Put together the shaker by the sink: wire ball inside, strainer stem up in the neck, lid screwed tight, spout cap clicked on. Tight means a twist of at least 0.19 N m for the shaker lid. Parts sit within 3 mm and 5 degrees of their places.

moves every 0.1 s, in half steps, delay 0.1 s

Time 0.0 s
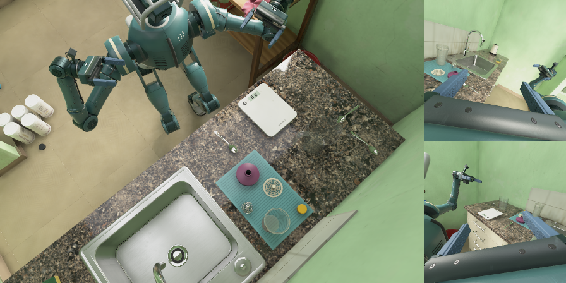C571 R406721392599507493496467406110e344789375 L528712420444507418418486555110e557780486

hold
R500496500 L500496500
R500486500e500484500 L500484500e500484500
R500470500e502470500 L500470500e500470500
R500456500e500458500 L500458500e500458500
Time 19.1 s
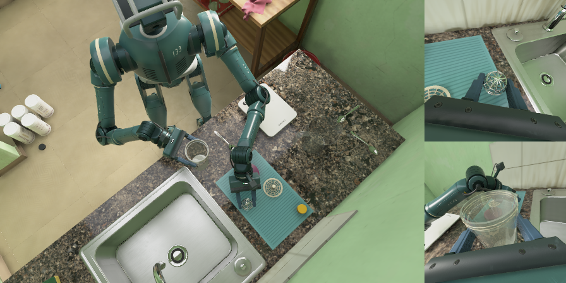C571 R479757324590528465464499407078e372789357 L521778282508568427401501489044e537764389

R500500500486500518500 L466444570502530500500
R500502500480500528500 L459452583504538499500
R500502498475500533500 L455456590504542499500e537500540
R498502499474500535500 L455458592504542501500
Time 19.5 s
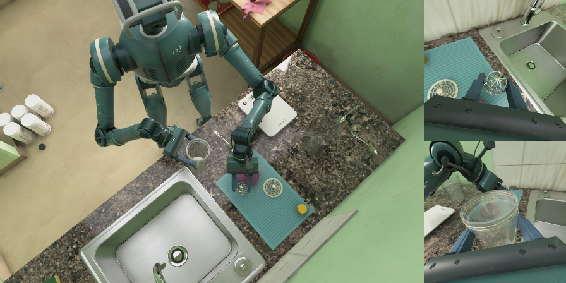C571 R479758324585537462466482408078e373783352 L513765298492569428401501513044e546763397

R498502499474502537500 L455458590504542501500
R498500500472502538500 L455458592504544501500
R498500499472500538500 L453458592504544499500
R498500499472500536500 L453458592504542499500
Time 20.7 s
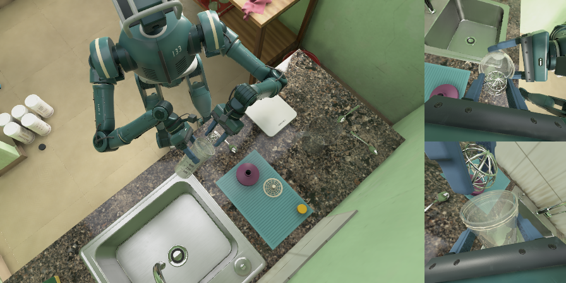C571 R478758324557557441490433426078e383764341 L488745335445572458439499579044e551757400

L500500500
hold
hold
L498502499
L495506495
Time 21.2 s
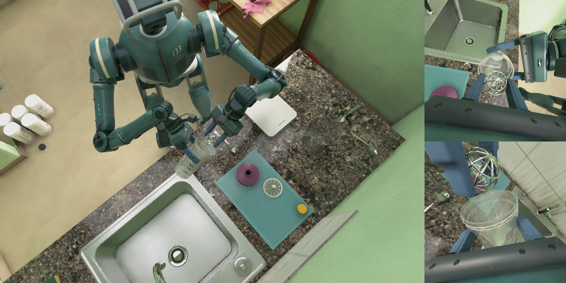C571 R478758324557557441490433426078e383764341 L488745335445572458439499579044e551757400

L487514491
L483518488
L480520486
L480520485
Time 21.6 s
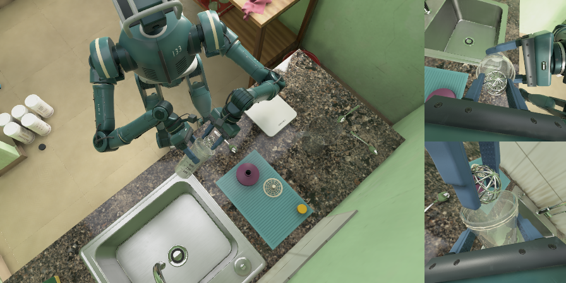C571 R478758324557557441490433426078e383764341 L485748333445572458439499579044e550758399

L482520484
L483518488
L487512491
L492506494500500498510
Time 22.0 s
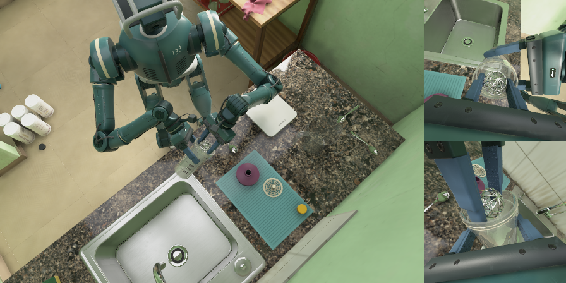C571 R478758324557557441490433426078e383764341 L481752329445572458439499579044e547760397

L495504497500500498508
hold
hold
hold
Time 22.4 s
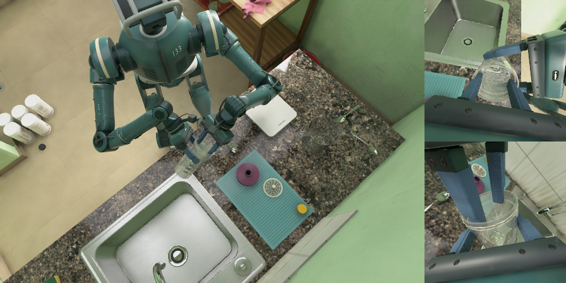C571 R478758324557557441490433426078e383764341 L480752329445572458439500579051e547760396

hold
L505494505500498500500
L517486510500494500500
L534478514498488500500
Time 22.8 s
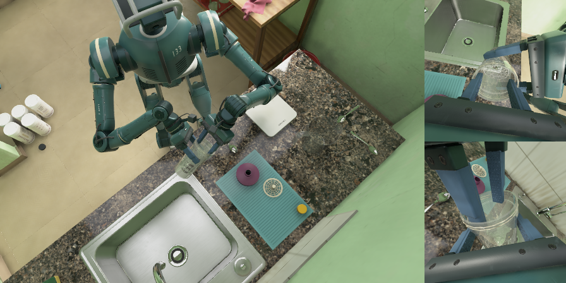C571 R478758324557557441490433426078e383764341 L481752330446572457438500578051e547760396

L551478514498484500490e520496524
R500500500503500495500 L569490505500478502500
R500500500506500490500 L584506491500474502500
R500500502512500483500 L595522476500472500500
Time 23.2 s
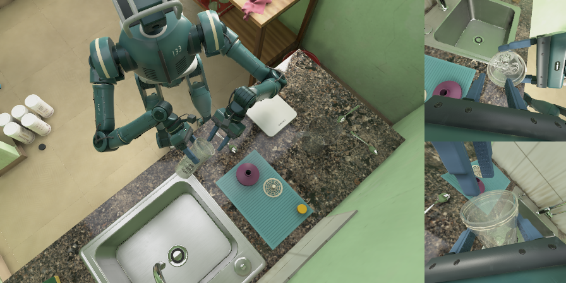C571 R478758323558557441488435425078e382765341 L493749331452572450428500569042e551759402

R501500504519500477500 L601534466500470500500
R502500501525500467500 L606540463498470500500
R502500501528500462500 L606540463498470500500
R500498502529500460500 L607540465500470500500
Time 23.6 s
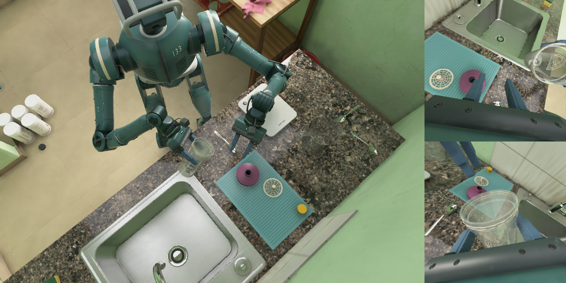C571 R478758324571551451475454415078e377773346 L518757323465571439413499549042e557761413

R500498502529500460500 L607540465500470500500
R502498501529500460500 L602540464498468500500
R502498501529500460500 L598542465498468499500
R500496502526500465500 L579550464498470499500
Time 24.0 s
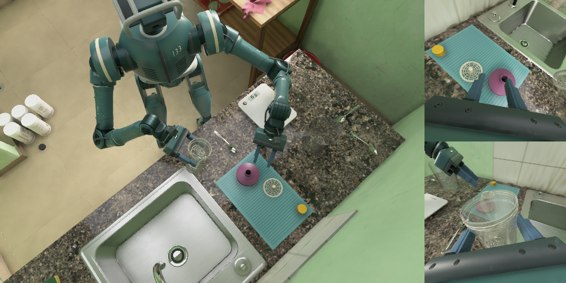C571 R478758324583539460466479408078e374781351 L537765316478571433405499531042e559762417

R500496500522500472500 L559558463498472500500
R500498500514500480500 L534562463500476500500
R500500500509500487500 L515562467500480500500
R500500500504500493500 L502548475498484499500
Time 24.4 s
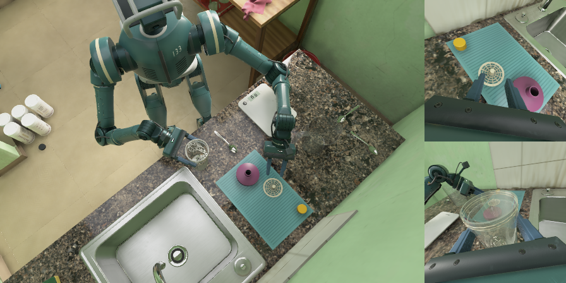C571 R478757324590528465464500407078e371788357 L549779308492571430401499511042e556767416

L500532484498490499500
L500514492
L498504499500498500500
L498500500
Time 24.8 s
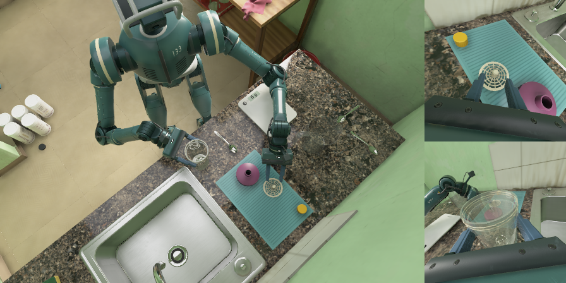C571 R478757324590527465464501407078e371789358 L549783306496570429400500506042e555769415

hold
hold
L500504492
L500510484500500500485
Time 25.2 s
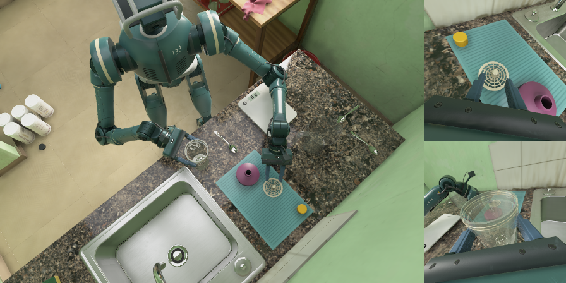C571 R478757325590527465464501407078e371789358 L549784305496570429400500506042e555769415

L498518476
L498522474
L499520478
L500512485
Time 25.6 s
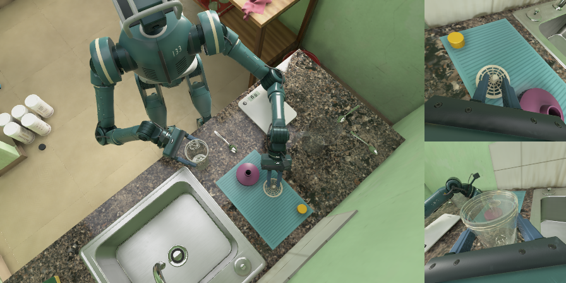C571 R478757324590527465464501407078e371789358 L548788300496570429400500506027e552770411

L500506494
hold
hold
L500500500502500500473
hold
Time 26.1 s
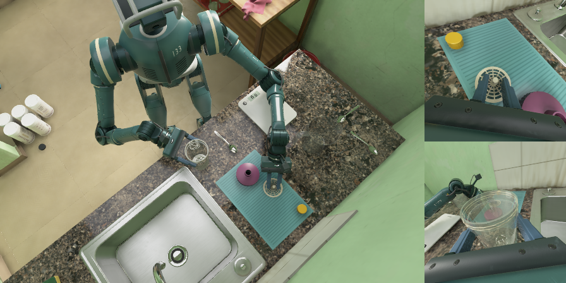C571 R478757324590527465464501407078e371789358 L549789299496570429400500505027e551770410

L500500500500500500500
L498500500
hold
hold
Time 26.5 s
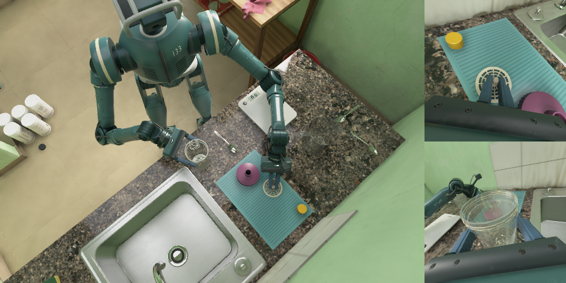C571 R478757324590527465464501407078e371789358 L549788299496570429400500505013e551770410

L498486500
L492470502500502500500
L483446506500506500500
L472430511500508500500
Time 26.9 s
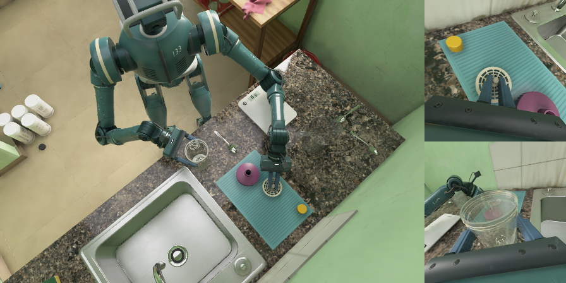C571 R478757324590527465464501407078e371789358 L547782300495571429400500507013e552768409

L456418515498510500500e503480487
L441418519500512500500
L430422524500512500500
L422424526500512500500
